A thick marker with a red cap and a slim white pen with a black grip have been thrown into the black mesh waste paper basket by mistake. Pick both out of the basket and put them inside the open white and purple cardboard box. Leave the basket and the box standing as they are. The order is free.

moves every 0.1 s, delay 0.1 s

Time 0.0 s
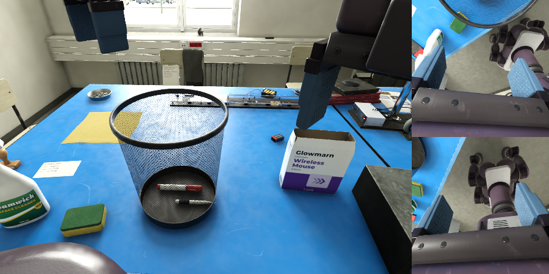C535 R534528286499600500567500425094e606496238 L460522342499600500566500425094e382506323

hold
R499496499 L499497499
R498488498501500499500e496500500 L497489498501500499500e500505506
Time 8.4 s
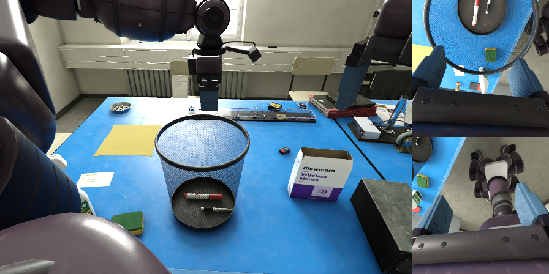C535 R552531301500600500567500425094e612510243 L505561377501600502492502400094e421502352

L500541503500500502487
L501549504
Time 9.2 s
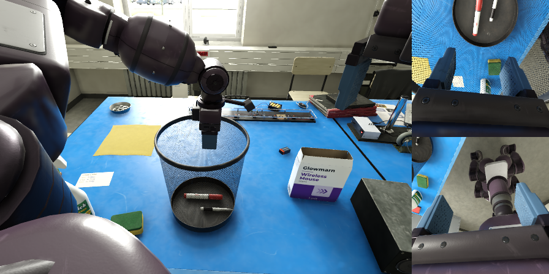C535 R552531301500600500567500425094e611509243 L505599379497600502492502400061e434510360

L501546503501500501494
L500548503500500502500
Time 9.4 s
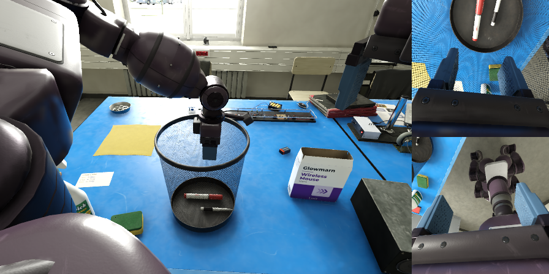C535 R552531301500600500567500425094e612509243 L505609380497600503492502400054e439513362

L500548504500500501493
L500548503500500501500e523521508
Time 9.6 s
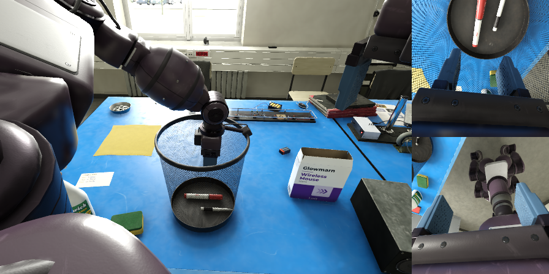C535 R552531301500600500567500425094e611510243 L505620381495600502492502400048e444518364

L500547503501500501493e524522507
L501547503501500501500e523526506
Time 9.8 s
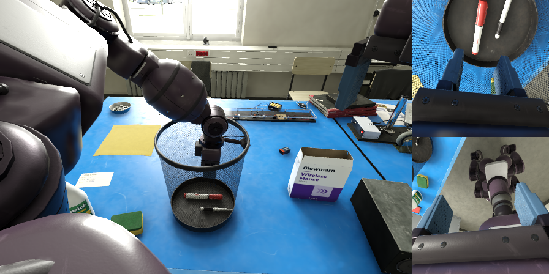C535 R552531301500600500567500425094e612509243 L505630381494600502492502400041e450523366

L500545503e521528505
L500528502500500501500
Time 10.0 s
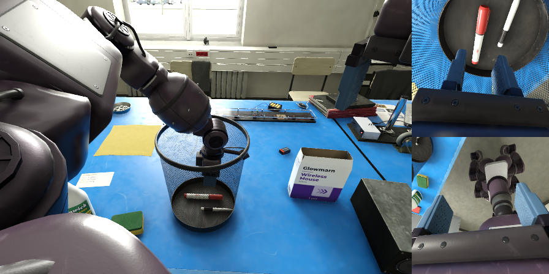C535 R552531301500600500567500425094e612510243 L505640382494600503492502400040e455530367

hold
hold
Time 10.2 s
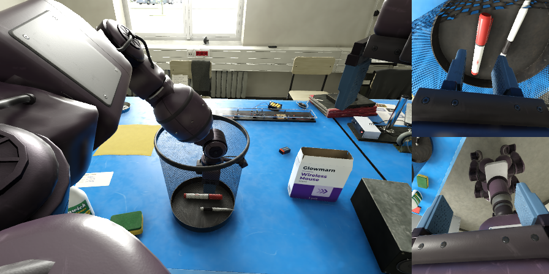C535 R552531301500600500567500425094e611509243 L505645382493600502492502400040e455531367

hold
L501512499500500500503
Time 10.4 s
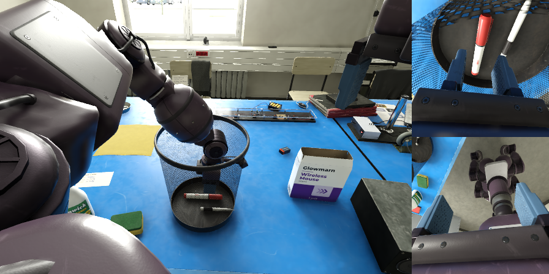C535 R552531301500600500567500425094e612509243 L505644382493600503492502400040e456531367

L502522498500500500504
L501524498
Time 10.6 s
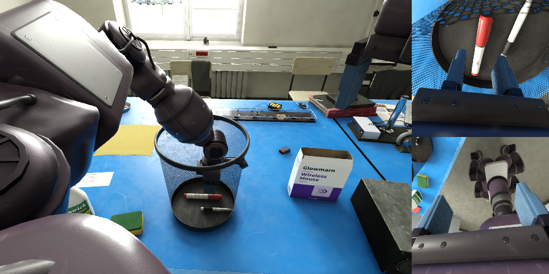C535 R552531301500600500567500425094e611510243 L506648382493600503492502400040e458534367

L501521499
L501518499
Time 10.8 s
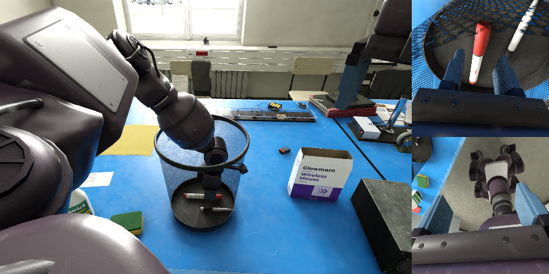C535 R552531301500600500567500425094e611509243 L506653381493600503492502400044e459538367

L501514499499500500500
L500508500
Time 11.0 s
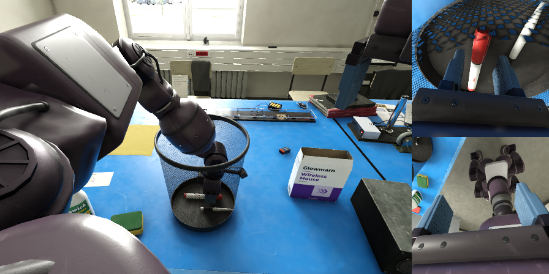C535 R552531301500600500567500425094e611509243 L506657381493600502492502400044e460540367

hold
hold
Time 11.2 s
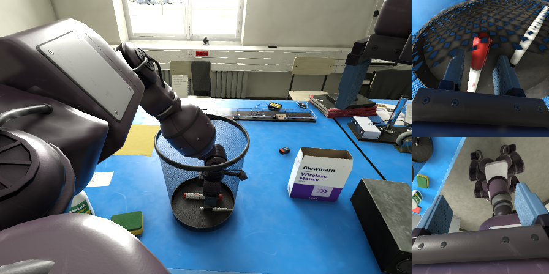C535 R552531301500600500567500425094e611509243 L506658381493600502492501400044e461541367

L500500500500500500460
L500500500500500500460
L500500500500500500460
hold
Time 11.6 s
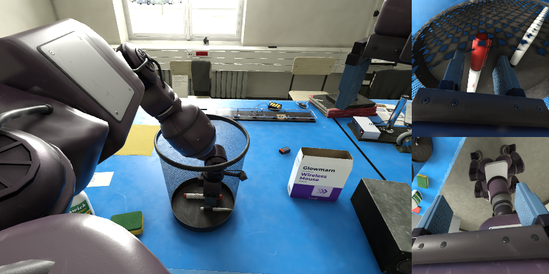C535 R552531301500600500567500425094e611509243 L506658381493600502492501400044e461541367

hold
L500500500500499500466
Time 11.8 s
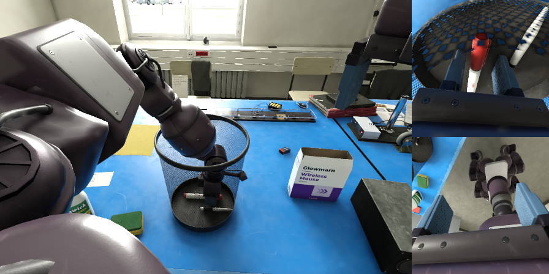C535 R552531301500600500567500425094e611509243 L506658381493600502492501400027e461541367

hold
hold
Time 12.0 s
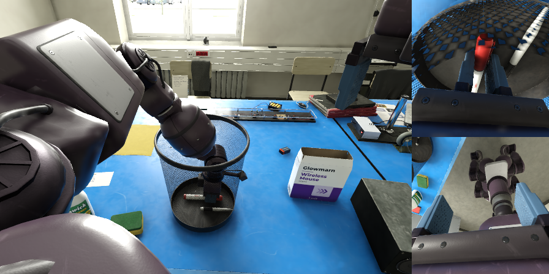C535 R552531301500600500567500425094e611509243 L506658381493600502493501400019e461541367

hold
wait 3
L500484501
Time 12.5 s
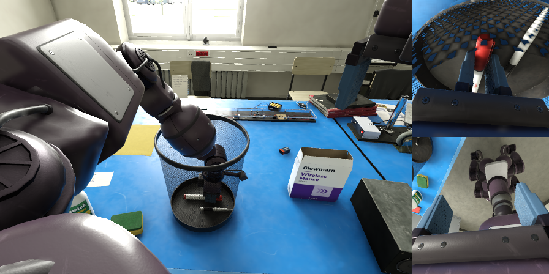C535 R552531301500600500567500425094e611509243 L506658381493600502493501400019e461541367

L500467501e489474500
L501456500e486467499
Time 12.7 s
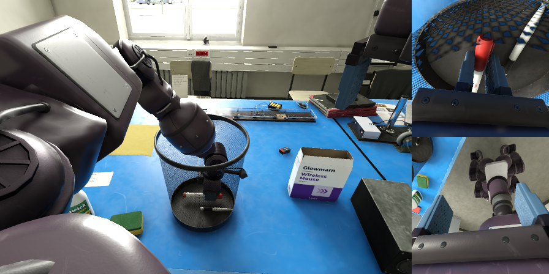C535 R552531301500600500567500425094e611509243 L506651381493600502493501400019e458536367

L501453499e483468498
L500451500500500500500e479468496
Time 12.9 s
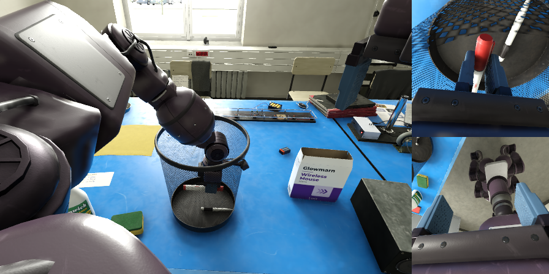C535 R552531301500600500567500425094e612510243 L506641382493600502493502400019e455529367

L500450500e479471495
L500447498e478471493
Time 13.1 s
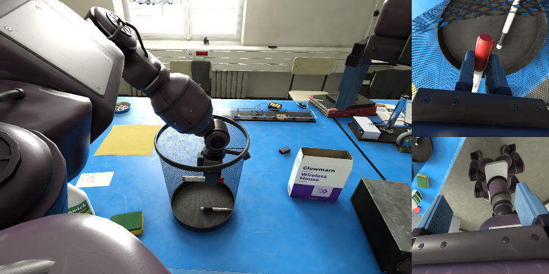C535 R552531301500600500567500425094e611509243 L506630381493600502493502400019e450522366

L500448497
L501447498
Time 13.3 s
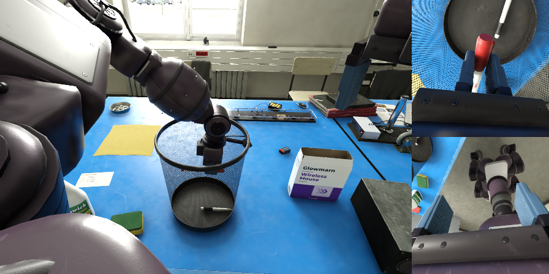C535 R552531301500600500567500425094e611509243 L506619381493600502493502400019e445516364

L499448497
L499448497
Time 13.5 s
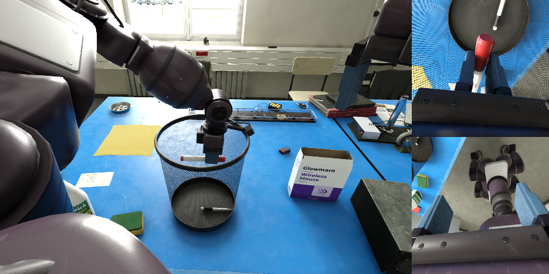C535 R552531301500600500567500425094e612510243 L506607380493600502493502400019e439512362

L501449497e483482490
L506453497499500500500e489484492
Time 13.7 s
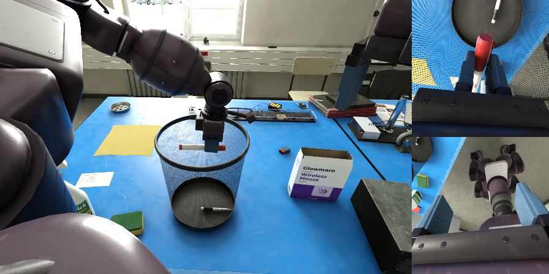C535 R552531301500600500567500425094e612510243 L506596380493600502493502400019e435508360

L512459498499500499500e496488495
L521468500e509491500
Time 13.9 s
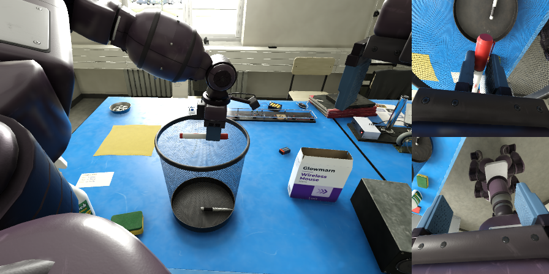C535 R552531301500600500567500425094e612510243 L508587379494600502493501400019e434505359

L532477501500501498500
L543486502500501496500
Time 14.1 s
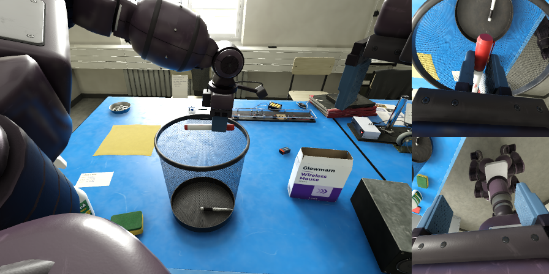C535 R552531301500600500567500425094e612509243 L515581379495600502492501400019e438504359

L549493503499501496500
L552497503499501496500
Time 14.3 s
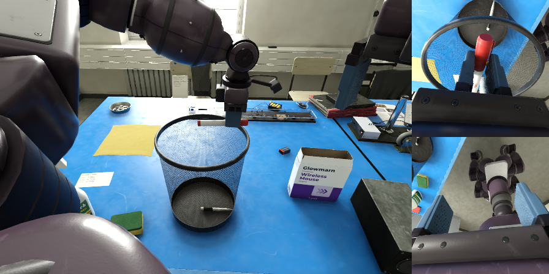C535 R552531301500600500567500425094e612509243 L525580380498600501492501400019e446504361

L553499503500501496500
L552500503500501495500e543502504
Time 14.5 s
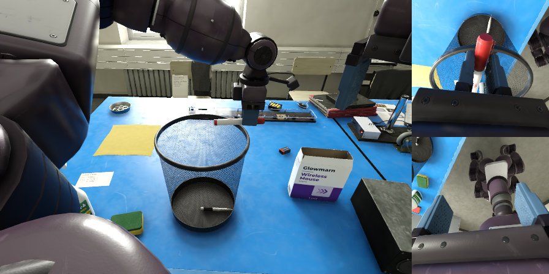C535 R552531301500600500567500425094e611509243 L536579380501600500491501400019e456505363

L550503503500501495500
L548507503500501495500
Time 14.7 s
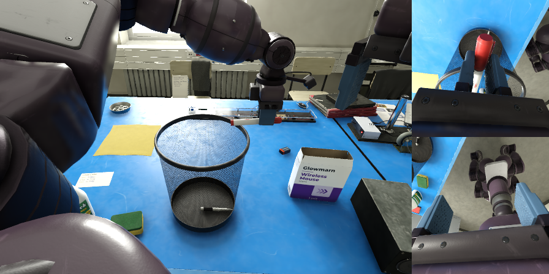C535 R552531301500600500567500425094e611509243 L547580381504600500490500400019e465505363

L547511503500501495500
L545514504500501495500
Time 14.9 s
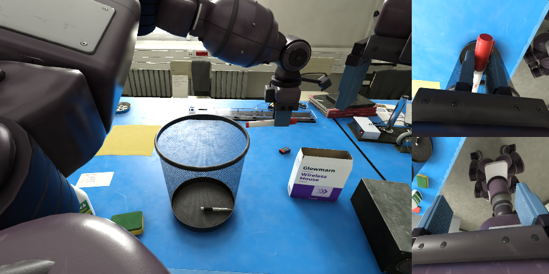C535 R552531301500600500567500425094e612510243 L558582381507600500489500401019e474508363

L544516503500501495500e538517498
L543517503500501495500e538517496
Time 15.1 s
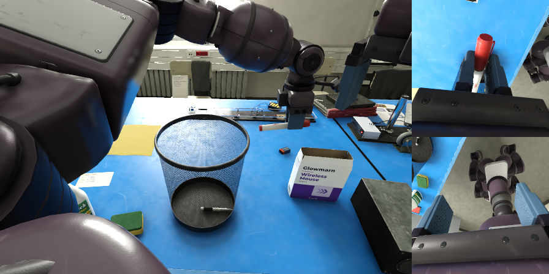C535 R552531301500600500567500425094e612509243 L567585382511599499489500401019e482512363

L543517503500501495500e538519494
L543517503500501495500e538522492
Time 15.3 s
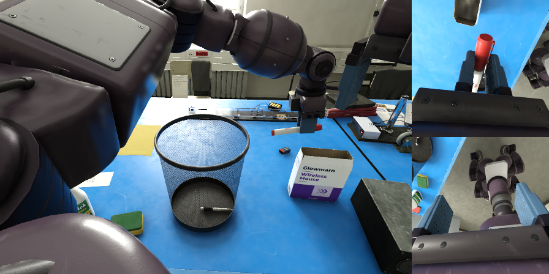C535 R552531301500600500567500425094e611509243 L577589382514599498488500401019e490516362

L543517503500501495500e539524490
L543518504500501495500e539527487
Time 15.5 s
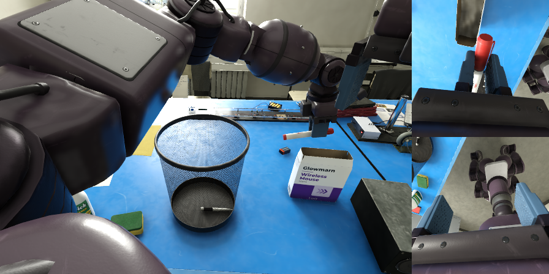C535 R552531301500600500567500425094e612510243 L586593383517598498487500401019e499522359

L543518504500501495500e540529484
L541516504500501496500e541529479
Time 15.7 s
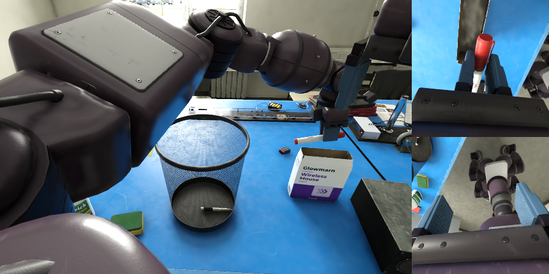C535 R552531301500600500567500425094e611509243 L596596383521598497486500401019e507528356

L538515503500501496500e542530474
L526510502e529521480
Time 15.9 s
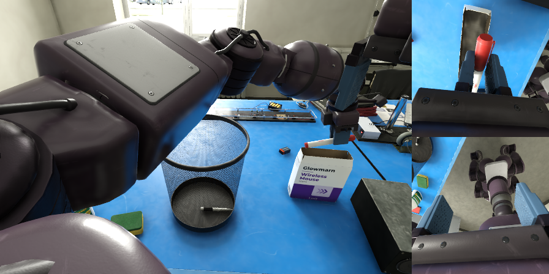C535 R552531301500600500567500425094e612509243 L604600384523597496485499401019e517534350

L510505501e511509492
Le501501499
